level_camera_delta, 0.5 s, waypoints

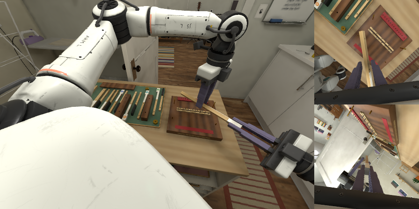R 270 331 246, -67 1 75, -65 48 -59, 13. L 182 321 343, 0 100 -1, 75 0 66, 30. Base. Head 48 44. Camera 1348, 0 70 72, 100 0 0

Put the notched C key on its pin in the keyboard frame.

R500500499558499435487 L500500500500500500500 B500500500
